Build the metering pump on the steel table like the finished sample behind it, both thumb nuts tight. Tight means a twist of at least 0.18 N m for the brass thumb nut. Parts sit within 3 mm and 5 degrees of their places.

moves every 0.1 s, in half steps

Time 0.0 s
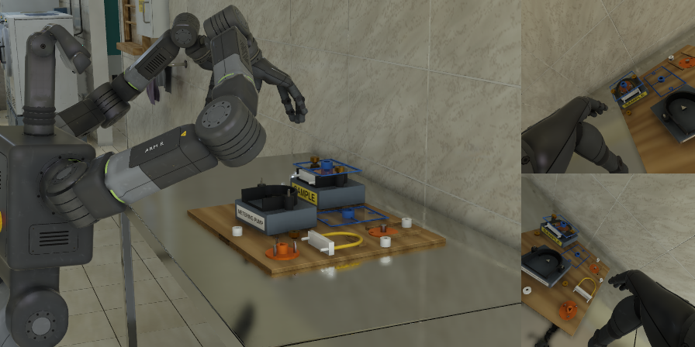C513 R505570677500600500588500548096t515488623i521606624m504606625r487607622l472604602e486561596 L480578780500600500412500452096t515512623i521394624m504394625r487393622l472396602e400577789

R498498500 L498498500
B500500498
B500500492
R498498498 B500500483
B499499474
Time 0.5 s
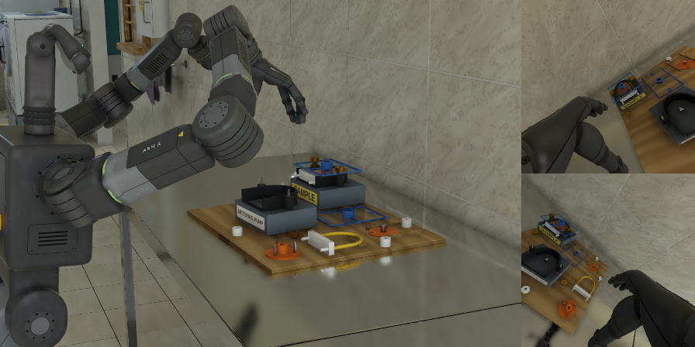C513 R505570675500600500589500546096t515488623i521606624m504606625r487607622l472604602e484561594 L482578778500600500411500454096t515512623i521394624m504394625r487393622l472396602e403577789

B499499466
B499499458
B499499451
B499499444
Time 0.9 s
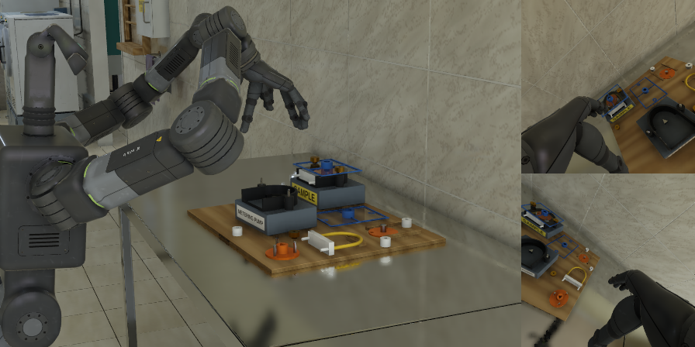C513 R505570658500600500594500535096t515488623i521606624m504606625r487607622l472604602e475561581 L495578764500600500406500465096t515512623i521394624m504394625r487393622l472396602e418577785

B499498438
B499498432
B498498428
B498499424
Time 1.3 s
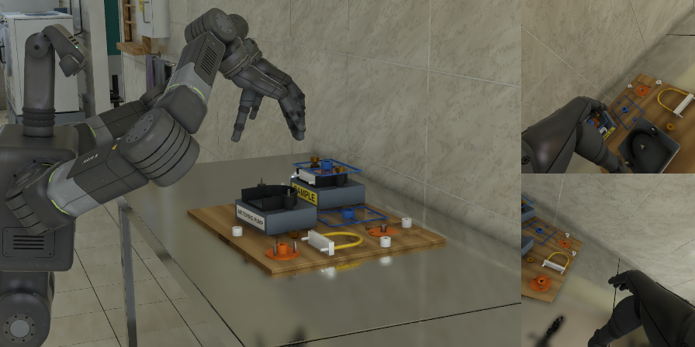C513 R502570636500600500598500518096t515488623i521606624m504606625r487607622l472604602e456561563 L511578742500600500402500482096t515512623i521394624m504394625r487393622l472396602e440577774

B498498421
B498498419
L498498500 B498498417
B498498415
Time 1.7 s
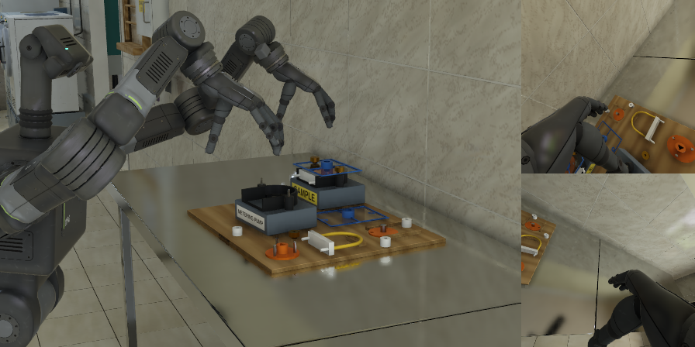C513 R489570603500600500600500491096t515488623i521606624m504606625r487607622l472604602e429561547 L526578703500600500400500509096t515512623i521394624m504394625r487393622l472396602e464577755

B498498416
B498498418
B498498421
B499498424
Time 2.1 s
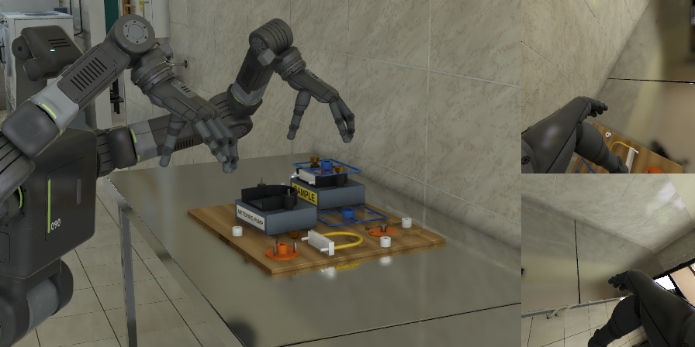C513 R470570577500600500594500467096t515488623i521606624m504606625r487607622l472604602e398561537 L530578664500600500406500533096t515512623i521394624m504394625r487393622l472396602e483577730

B499499428
B498499431
B498499436
B499498444
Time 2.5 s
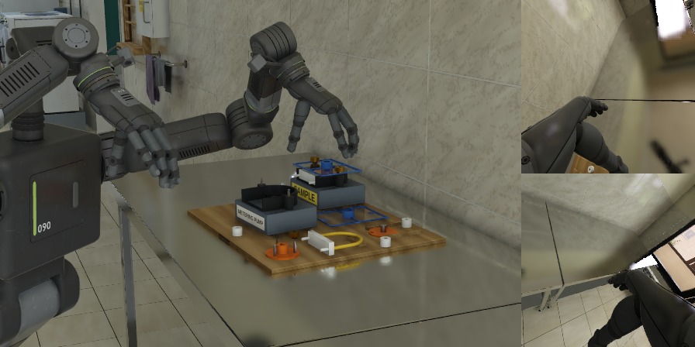C513 R450570559500600500586500448096t515488623i521606624m504606625r487607622l472604602e371561535 L526578633500600500414500552096t515512623i521394624m504394625r487393622l472396602e494577707

B499499451
B499499458
B499499465
B500499473
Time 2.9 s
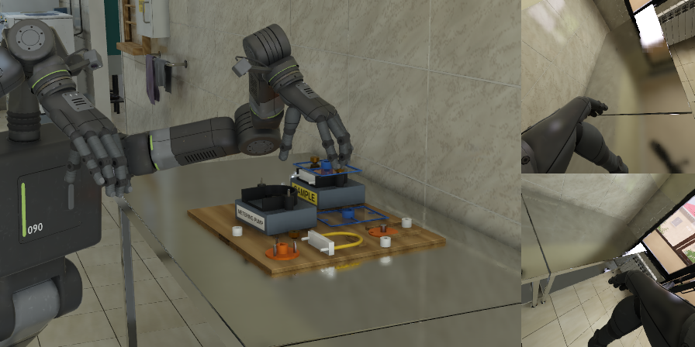C513 R435570550500600500578500437096t515488623i521606624m504606625r487607622l472604602e354561537 L521578613500600500422500563096t515512623i521394624m504394625r487393622l472396602e499577691

B500500482
B500500490
hold
hold
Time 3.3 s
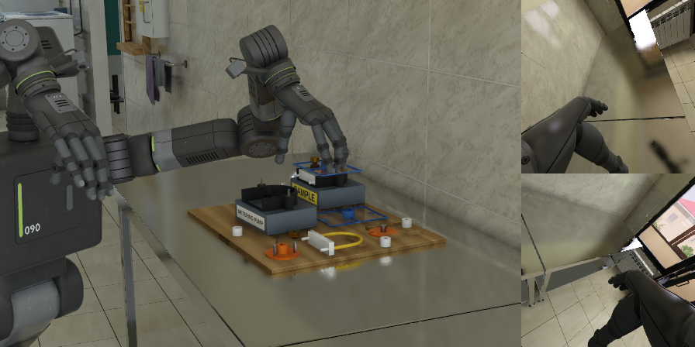C513 R431570548500600500576500435096t515488623i521606624m504606625r487607622l472604602e349561538 L519578608500600500424500565096t515512623i521394624m504394625r487393622l472396602e499577686

hold
hold
L498496502
R498488502e504498500 L498488502e498500494
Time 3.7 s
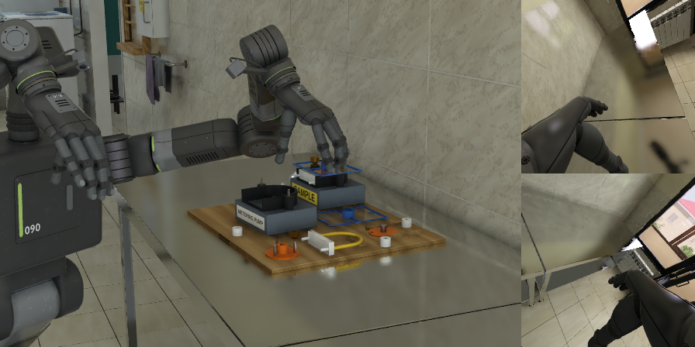C513 R431570548500600500576500435096t515488623i521606624m504606625r487607622l472604602e349561538 L519577608500600500424500565096t515512623i521394624m504394625r487393622l472396602e499577686

R496474504e508490500 L496472504e496492488
R496458504e510478502 L496458504e492482484
R496446504e510468504 L494446504e488470482
R496444504498500498500e508462506 L496444502500500498500e488464484
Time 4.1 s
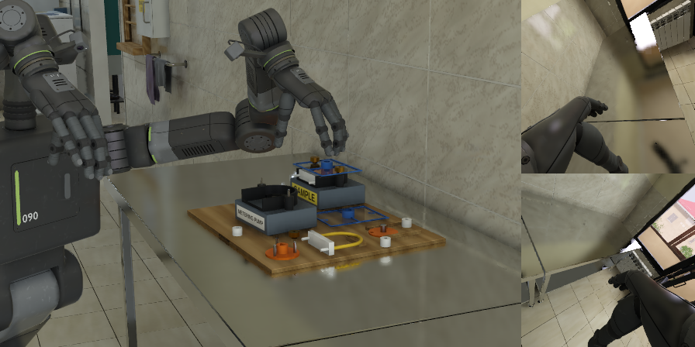C513 R431561549500600500576500435096t515488623i521606624m504606625r487607622l472604602e351556538 L518569609500600500424500565096t515512623i521394624m504394625r487393622l472396602e498574684

R498454502e504464504 L498452500e488466488
R500456500500500500500e502462504 L500456500e490466492
R500452500e504458506 L500454500e490462492
R500456502e502460506 L500456502e490462492
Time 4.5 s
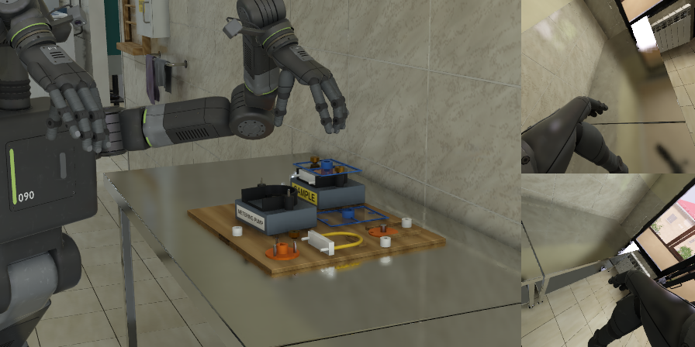C513 R431552549500600500576500435096t515488623i521606624m504606625r487607622l472604602e351548539 L518559608500600500424500565096t515512623i521394624m504394625r487393622l472396602e496566681

R498464502e502466504 L500462502e492468494
R500462502e502466502 L500462502e492468494
R500456502e504460504 L498456500e492464490
R500456502e504460504 L498456500e492466490
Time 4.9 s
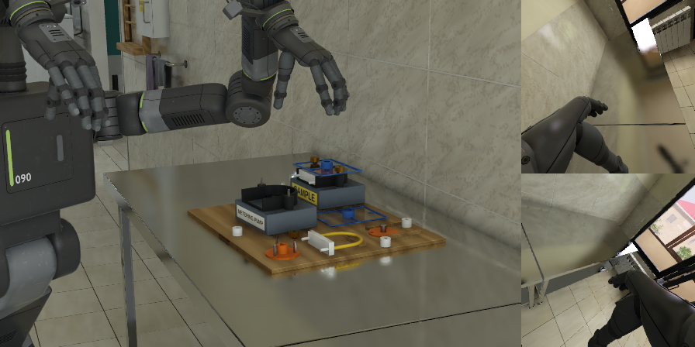C513 R431545549500600500576500435096t515488623i521606624m504606625r487607622l472604602e352541540 L519552608500600500424500565096t515512623i521394624m504394625r487393622l472396602e494559680

R500462500e502464502 L500462502e494470490
R500462500e502466500 L500464502500500502500e494472490
R500470500e500468498 L500472500e496476492
R498482502e502482498 L500482500e496490490
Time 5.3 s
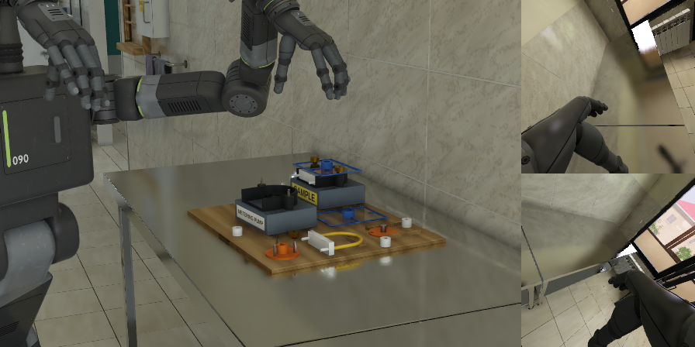C513 R431537548500600500576500435096t515488623i521606624m504606625r487607622l472604602e352534540 L519545608499600500424500565096t515512623i521394624m504394625r487393622l472396602e493553678

R498494502 Le498504490
hold
R498494502500500500500
hold
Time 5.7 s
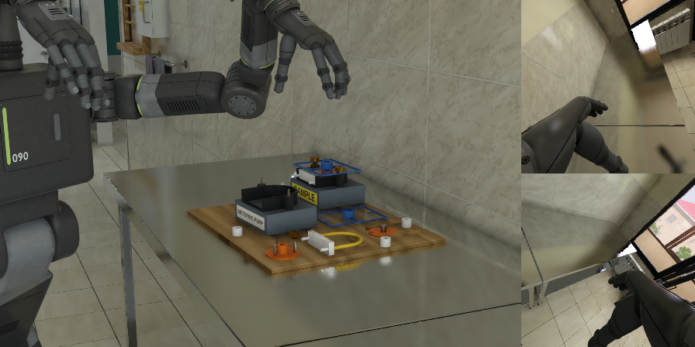C513 R431537548500600500576500435096t515488623i521606624m504606625r487607622l472604602e352533540 L519545608499600500424500565096t515512623i521394624m504394625r487393622l472396602e493554677

hold
hold
Li499500500m500508500r500503501
Li497500500m500530494r500525500l501510505
Li495500500m501553474r501555484l504540505
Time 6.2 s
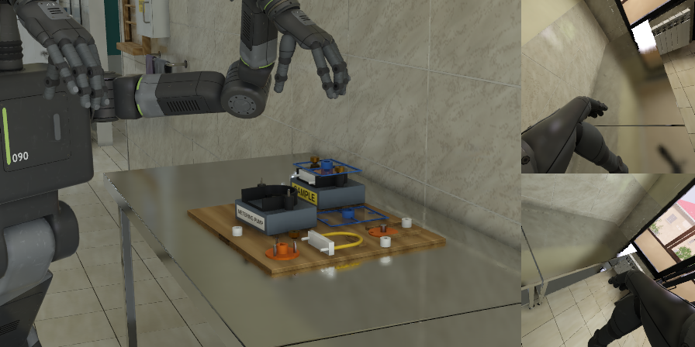C513 R431537548500600500576500435096t515488623i521606624m504606625r487607622l472604602e352533540 L519545608499600500424500565096t515512623i520394624m504406625r487401623l472398603e493553677

Li495500500m502551453r502559458l507562483
Lm502529457r502537446l506551456
Lr501512463l503524456
Lr501501485l500502474
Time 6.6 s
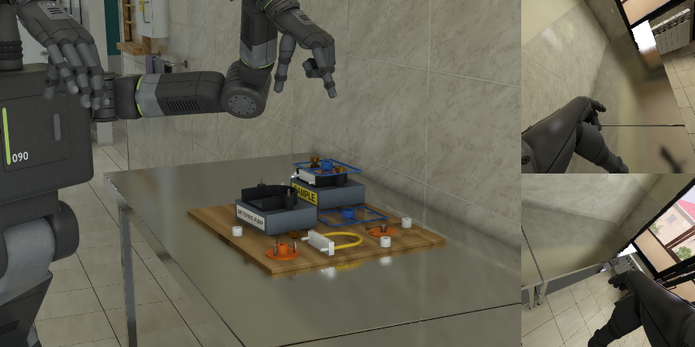C513 R431537548500600500576500435096t515488623i521606624m504606625r487607622l472604602e352533540 L519545608499600500424500565072t515512623i515395624m506456576r489460570l479462569e493553677

Lr501500496l500500494
Ll501500498
Lr500500499l501500498
hold
L500502506500502500500
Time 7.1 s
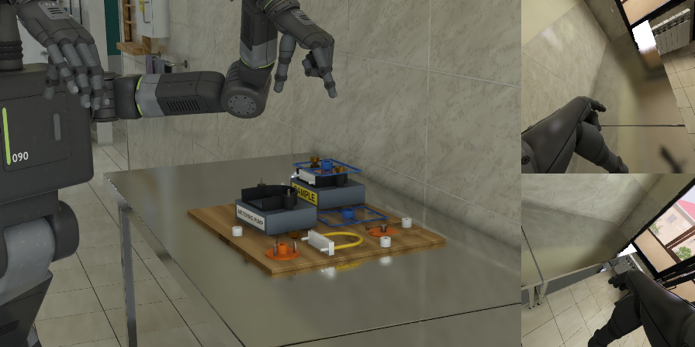C513 R431537548500600500576500435096t515488623i521606624m504606625r487607622l472604602e352533540 L519545608499600500424500565072t515512623i515395624m506456575r490460566l479461560e493553677

L506510512502506500500
L512522522504512498500e510510528
L520534532506518498500e512518540
L526548544506522500500e516522556
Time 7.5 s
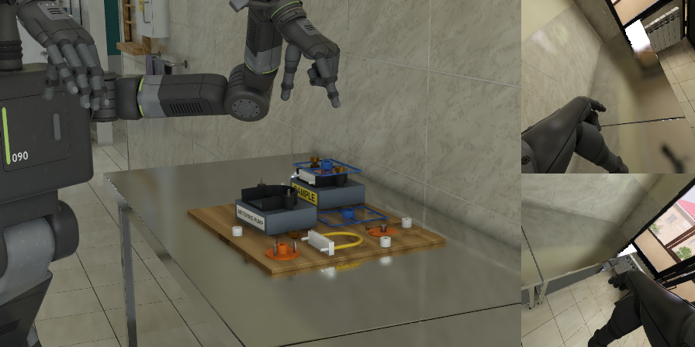C513 R431537548500600500576500435096t515488623i521606624m504606625r487607622l472604602e352533540 L521549612500600503429498571072t515512623i515395624m506456575r490460566l479461560e494556682

L528556552508528500500e514528566
L528572564510532500500e512538584
R498494502500500500500 L524572574508538500500e508534596
L520584582508540502500e502536606
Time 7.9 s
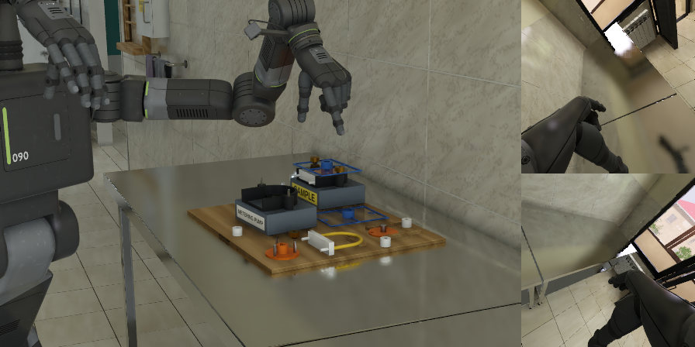C513 R431537548500600500576500435096t515488623i521606624m504606625r487607622l472604602e352533540 L527565626502600509450493586072t515512623i515395624m506456575r490460566l479461560e497562698

L514588590508542502500e494534614
L504588596506542502500e486526618
R498498502 L494586600504540504500e476520622
L484582602500540506500e468510620
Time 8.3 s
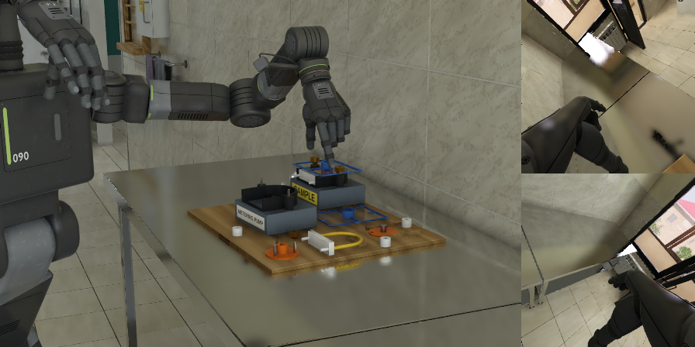C513 R431537548500600500576500435096t515488623i521606624m504606625r487607622l472604602e352533540 L528583645503599512476489597072t515512623i515395624m506456575r490460566l479461560e494568722

L476574602498538506500e460500616
L470568602496534506500e454492610
L464558596496530506500e446482606
L460548588494526506500e444476594
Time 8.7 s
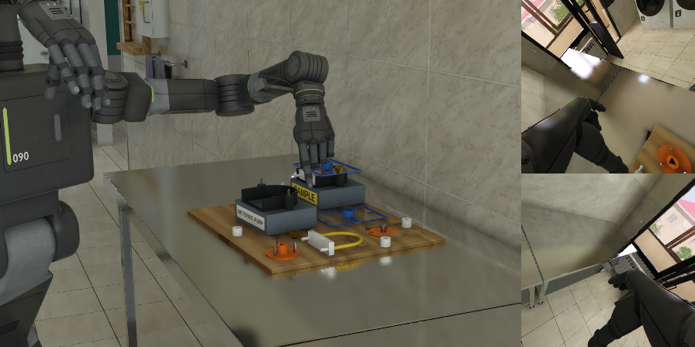C513 R431537549500600500576500435096t515488623i521606624m504606625r487607622l472604602e352534540 L523596663502600509497491600072t515512623i515395624m506456575r490460566l479461560e484566745

L458538580492522504500
L460530572492516504500
L464520562492512504500
L468514550494508502500
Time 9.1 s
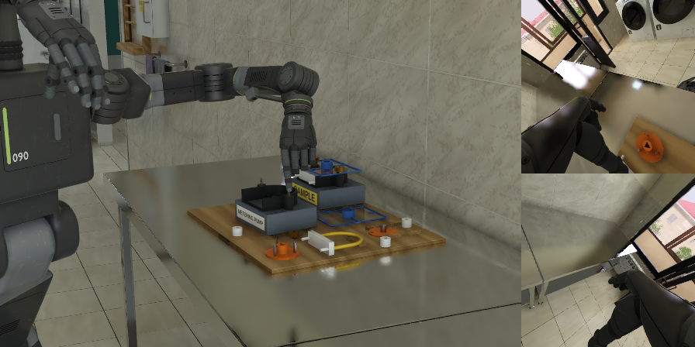C513 R431537549500600500576500435096t515488623i521606624m504606625r487607622l472604602e352533540 L515603679501600503511497599072t515512623i515395624m506456575r490460566l479461560e473560759

L472510540496506502500
L478506530496504502500
L486502520
L492500510498502500500
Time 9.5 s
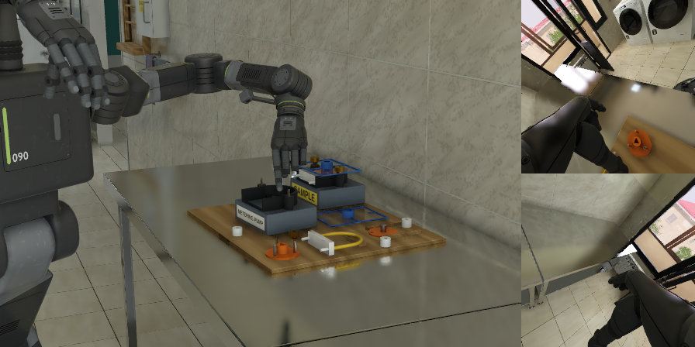C513 R431537549500600500576500435096t515488623i521606624m504606625r487607622l472604602e352533540 L511604685500600500513500599072t515512623i515395624m506456575r490460566l479461560e467555765

hold
L498498500
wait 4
L498496498
L496496496
hold
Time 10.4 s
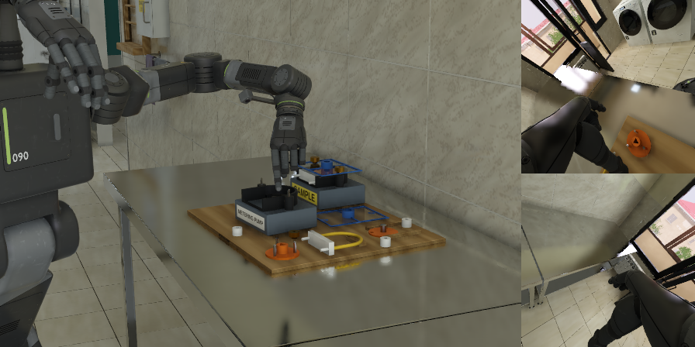C513 R431537549500600500576500435096t515488623i521606624m504606625r487607622l472604602e352533540 L511604685500600500514500599072t515512623i515395624m506456575r490460566l479461560e466554766

L498496498
hold
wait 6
L498510498t500498501i500508502
L498524498t500493502i500513502
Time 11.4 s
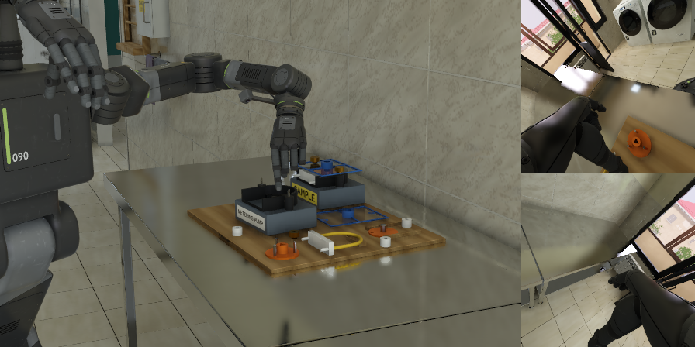C513 R431537549500600500576500435096t515488623i521606624m504606625r487607622l472604602e352533540 L511605685500600500514500599071t515512623i515396624m506456575r490460566l479461560e466555765

L496536496t500488501i500516501
L496542498t500487501i500512500
L498544498i500510500
L498546498i500512500
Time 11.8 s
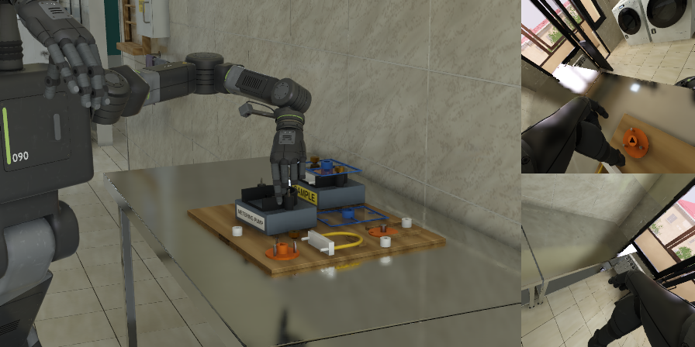C513 R431537549500600500576500435096t515488623i521606624m504606625r487607622l472604602e352533540 L511613684500600500514500599047t515497626i515414625m506456575r490460566l479461560e467555765

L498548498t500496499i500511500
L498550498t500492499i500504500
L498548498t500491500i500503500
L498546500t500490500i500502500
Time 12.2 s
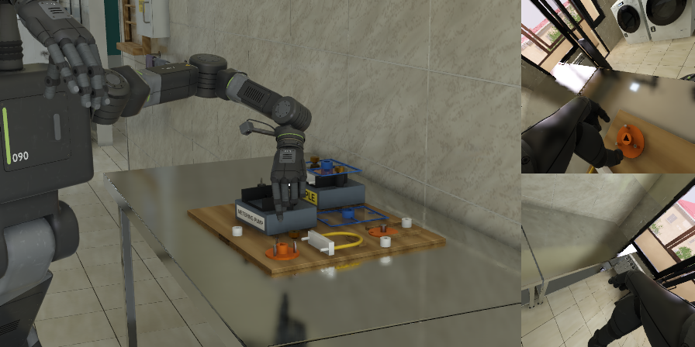C513 R431537549500600500576500435096t515488623i521606624m504606625r487607622l472604602e352533540 L511624684500600500514500599035t515490625i515423626m506456575r490460566l479461560e468557764

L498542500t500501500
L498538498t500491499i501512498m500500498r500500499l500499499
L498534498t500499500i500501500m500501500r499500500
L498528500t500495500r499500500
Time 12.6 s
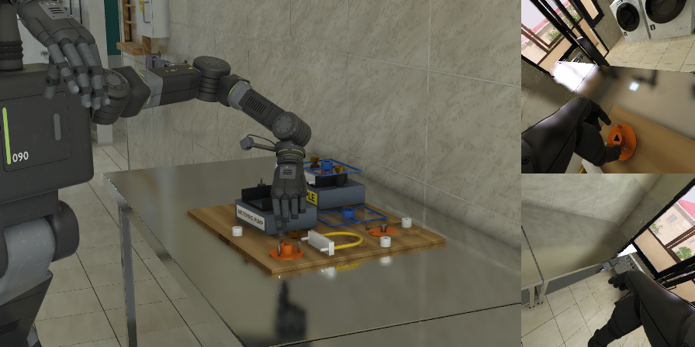C513 R431537549500600500576500435096t515488623i521606624m504606625r487607622l472604602e352533540 L511632684500600500514500599024t515483624i516431625m506456573r490460566l479461559e470559763

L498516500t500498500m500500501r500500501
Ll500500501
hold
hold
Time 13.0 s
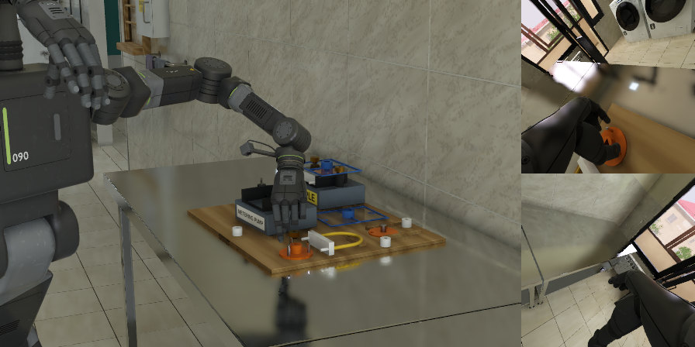C513 R431537549500600500576500435096t515488623i521606624m504606625r487607622l472604602e352533540 L511634684500600500514500599025t515481624i515426626m506456574r490460567l479461560e470559762

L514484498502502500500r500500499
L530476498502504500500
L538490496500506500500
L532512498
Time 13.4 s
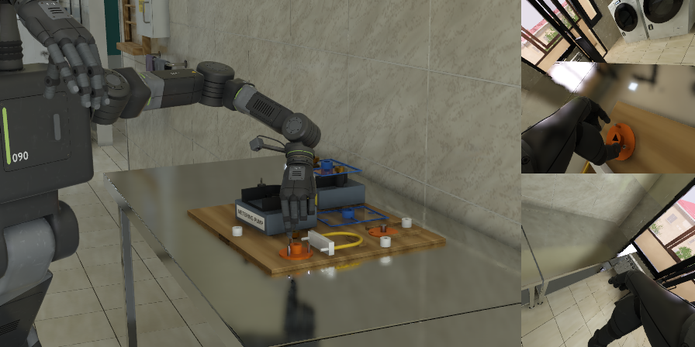C513 R431537549500600500576500435096t515488623i521606624m504606625r487607622l472604602e352533540 L516633684500600500517500599025t515481624i515426626m506456574r490460566l479460560e472561761

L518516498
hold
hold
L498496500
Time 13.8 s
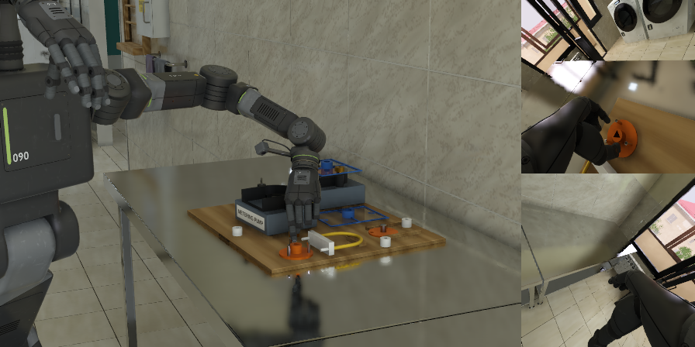C513 R431537549500600500576500435096t515488623i521606624m504606625r487607622l472604602e352533540 L518634684500600500517500599025t515481624i515426626m506456574r490460566l479460560e473563759

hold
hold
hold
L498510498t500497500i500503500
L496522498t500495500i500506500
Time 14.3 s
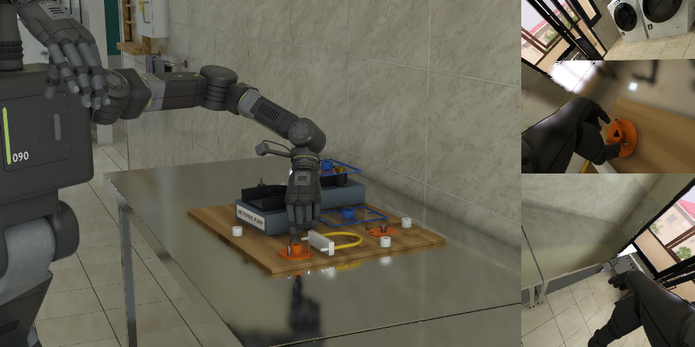C513 R431537549500600500576500435096t515488623i521606624m504606625r487607622l472604602e352533540 L518636684500600500517500599023t515480624i515427626m506456574r490460566l479460560e474563759

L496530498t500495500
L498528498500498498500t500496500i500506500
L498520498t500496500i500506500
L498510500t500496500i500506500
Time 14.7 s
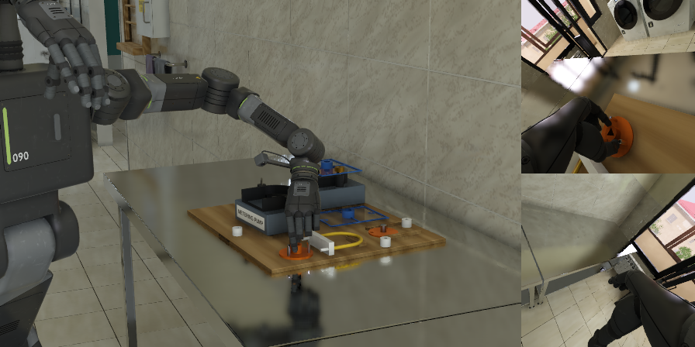C513 R431537549500600500576500435096t515488623i521606624m504606625r487607622l472604602e352533540 L518641684500600500516500599014t515475624i515435626m506456574r490460566l479460560e474565758

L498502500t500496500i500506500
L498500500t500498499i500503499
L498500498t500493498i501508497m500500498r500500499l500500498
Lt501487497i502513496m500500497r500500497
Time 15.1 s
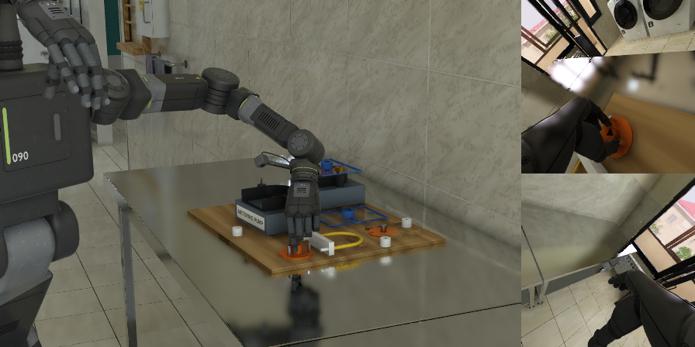C513 R431537549500600500576500435096t515488623i521606624m504606625r487607622l472604602e352533540 L518641684500600500516500599013t515474624i515437625m506456574r490460566l479460560e474565758

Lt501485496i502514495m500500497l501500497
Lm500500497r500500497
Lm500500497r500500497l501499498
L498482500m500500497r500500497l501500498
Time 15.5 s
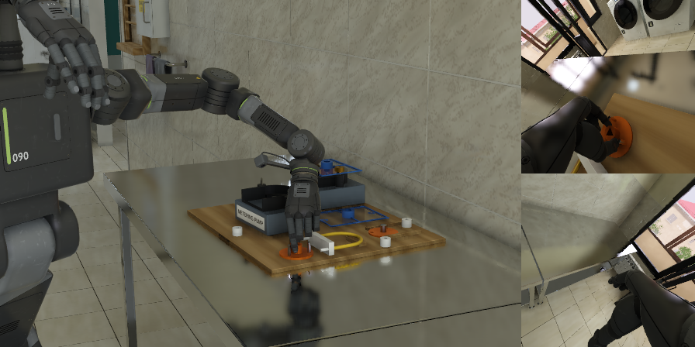C513 R431537549500600500576500435096t515488623i521606624m504606625r487607622l472604602e352533540 L518641684500600500516500599011t515473624i515438625m507456570r490460562l479460556e474565758

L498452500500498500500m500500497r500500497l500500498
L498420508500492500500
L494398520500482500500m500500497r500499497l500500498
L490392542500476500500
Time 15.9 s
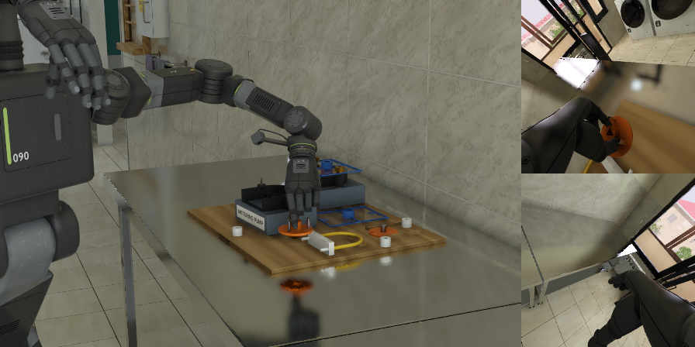C513 R432537548500600500576500435096t515488623i521606624m504606625r487607622l472604602e352533540 L518625687500600500508500600011t515473624i515438625m507456566r490460558l479460554e471560762

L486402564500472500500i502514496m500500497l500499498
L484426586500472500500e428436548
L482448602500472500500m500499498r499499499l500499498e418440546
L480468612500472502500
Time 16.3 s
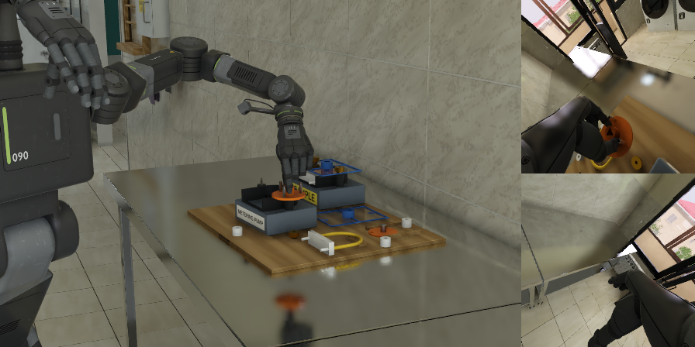C513 R431537549500600500576500435096t515488623i521606624m504606625r487607622l472604602e352533540 L515612705500600500488500599011t515473624i515437625m507455564r490459557l478459552e456546771

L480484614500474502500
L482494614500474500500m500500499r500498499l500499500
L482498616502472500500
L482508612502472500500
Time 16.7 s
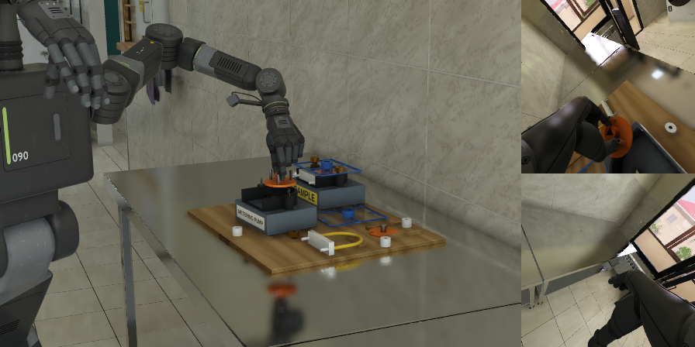C513 R431537549500600500576500435096t515488623i521606624m504606625r487607622l472604602e352533540 L511611728500600500469500595012t515473624i515437625m507455563r490457556l478458551e440539777

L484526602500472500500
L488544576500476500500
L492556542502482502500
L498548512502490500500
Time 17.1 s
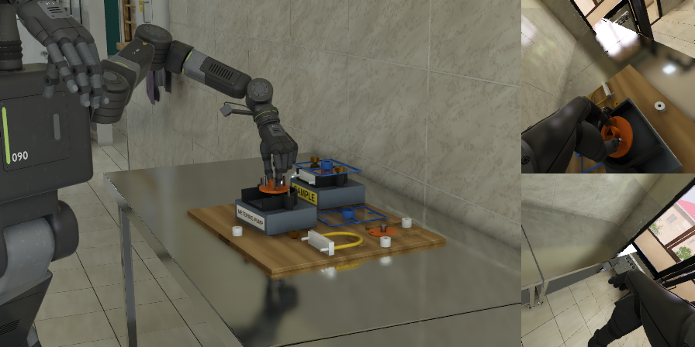C513 R431537549500600500576500435096t515488623i521606624m504606625r487607622l472604602e352533540 L508620742499600500455500589012t515473624i515437625m507455562r490457556l478458551e432539779

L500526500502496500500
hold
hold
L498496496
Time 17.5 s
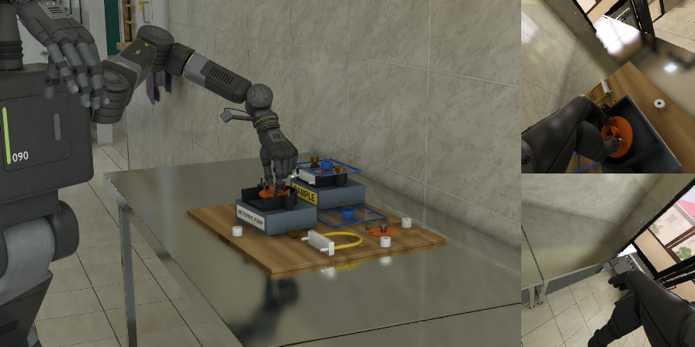C513 R431537549500600500576500435096t515488623i521606624m504606625r487607622l472604602e352533540 L509623742500600501454499589012t515473624i515437625m507455562r490457556l478458551e433540779

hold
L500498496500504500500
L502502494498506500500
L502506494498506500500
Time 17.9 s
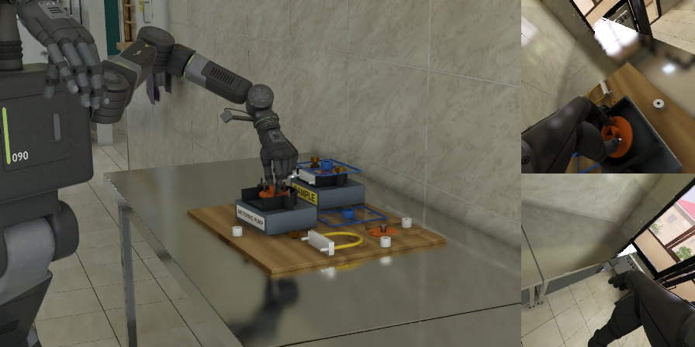C513 R431537549500600500576500435096t515488623i521606624m504606625r487607622l472604602e352533540 L509623741500600500457500590012t515473624i515437625m507455562r490457556l478458551e434541780

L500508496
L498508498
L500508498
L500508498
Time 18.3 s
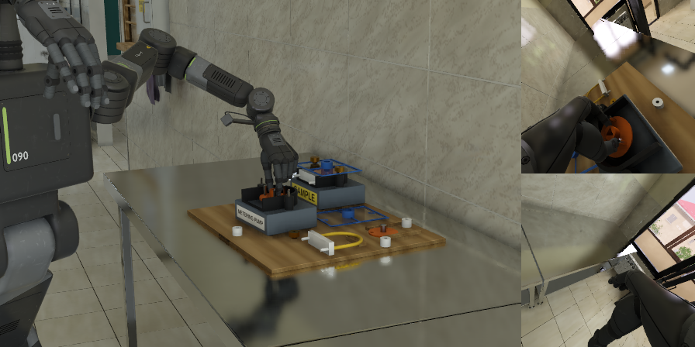C513 R431537549500600500576500435096t515488623i521606624m504606625r487607622l472604602e352533540 L509625741500600500457500590012t515473624i515437625m507455562r490457556l478458551e434542780

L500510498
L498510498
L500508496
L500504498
